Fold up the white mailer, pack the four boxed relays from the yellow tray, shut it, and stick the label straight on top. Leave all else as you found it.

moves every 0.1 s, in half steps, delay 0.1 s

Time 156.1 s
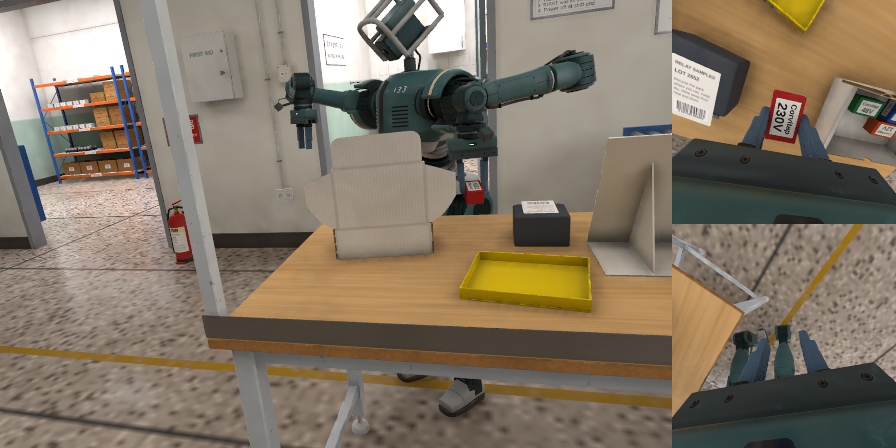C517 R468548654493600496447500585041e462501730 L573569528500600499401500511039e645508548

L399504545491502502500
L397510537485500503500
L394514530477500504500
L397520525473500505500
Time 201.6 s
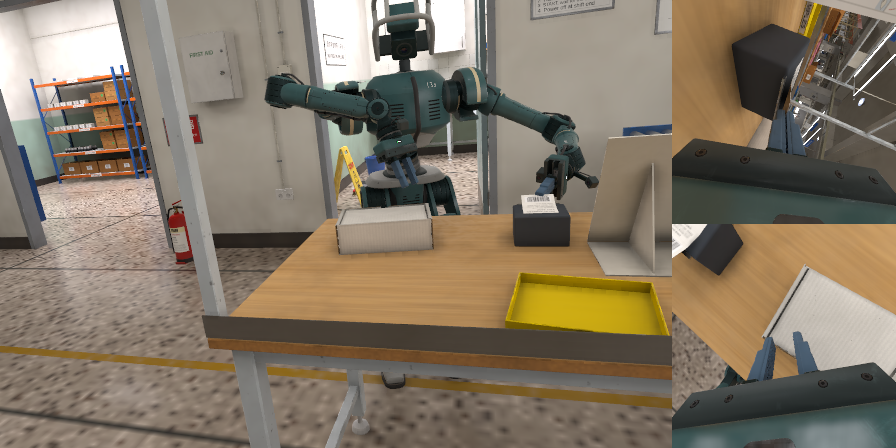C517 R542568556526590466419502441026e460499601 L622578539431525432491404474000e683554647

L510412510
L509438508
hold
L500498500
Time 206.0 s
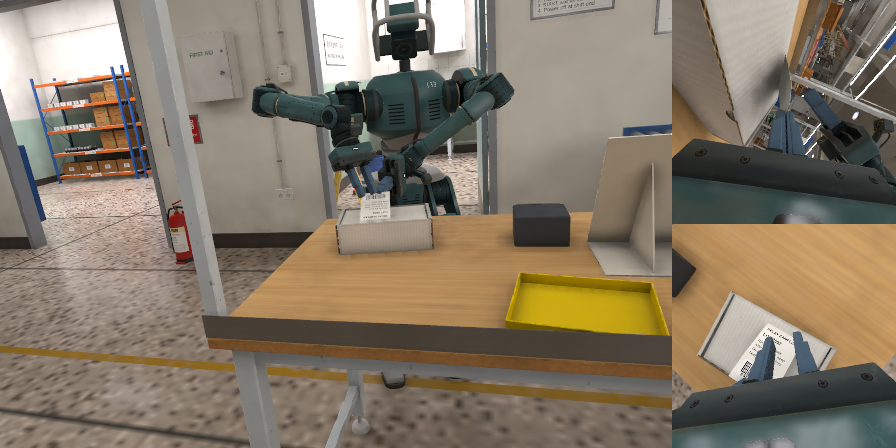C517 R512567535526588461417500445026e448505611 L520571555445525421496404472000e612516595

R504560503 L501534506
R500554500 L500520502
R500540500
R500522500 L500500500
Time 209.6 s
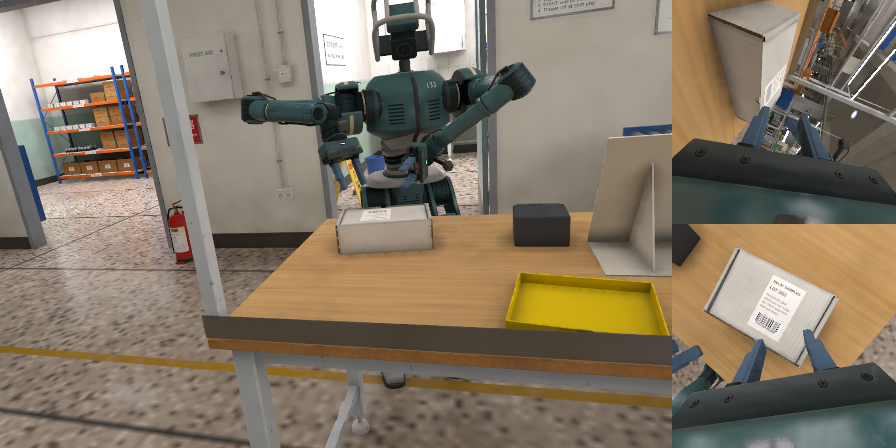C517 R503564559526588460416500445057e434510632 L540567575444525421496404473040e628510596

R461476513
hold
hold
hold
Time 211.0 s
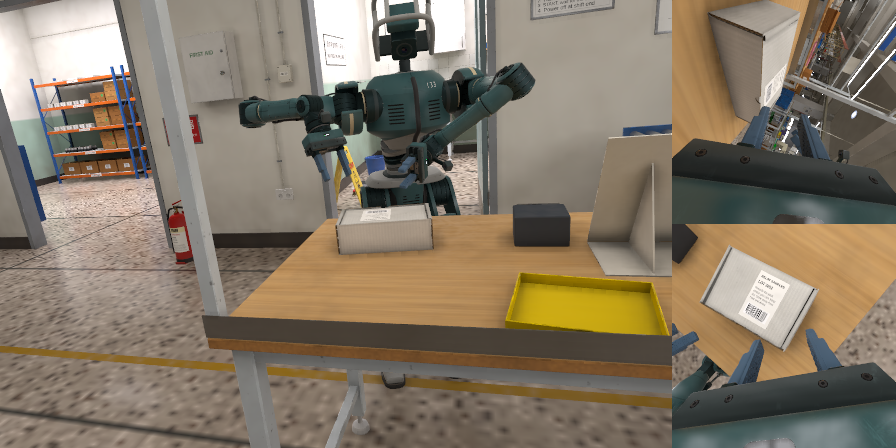C517 R494559562526588461416500445060e430513640 L539567575444525421496404473040e627510596

hold
hold
hold
hold
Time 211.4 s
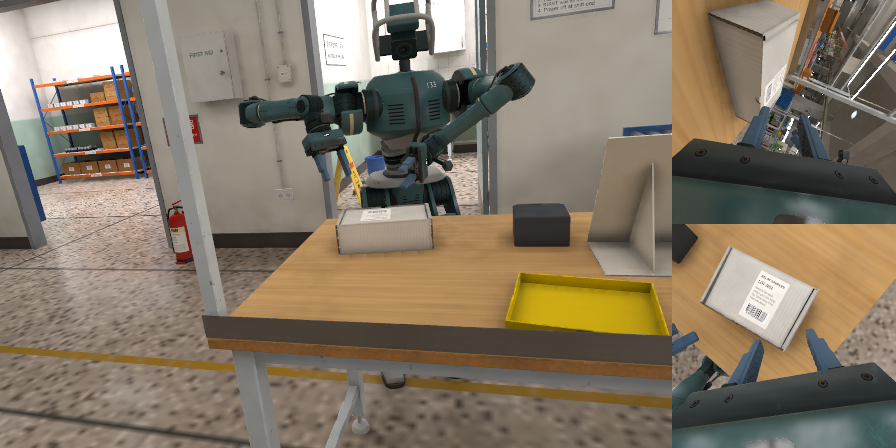C517 R494559562526588461416500445060e430513640 L539567575444525421496404473040e627510596

done
